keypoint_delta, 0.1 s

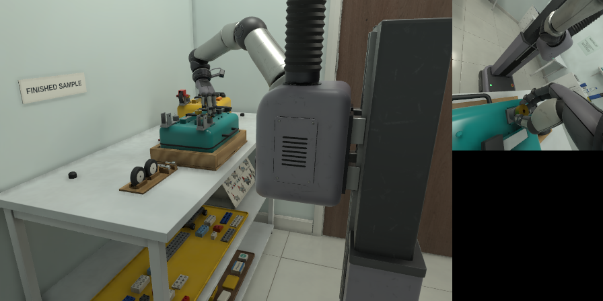R -58 226 1106, -1 100 0, 28 0 -96, 17, tips 13 24 104, 21 53 105, 5 55 105, -8 34 49. Base. Camera 1153, 0 31 95, 100 1 0

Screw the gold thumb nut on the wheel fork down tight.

R500500500504500487495500514t499510497i498494498m501493498r500501499 B500500500
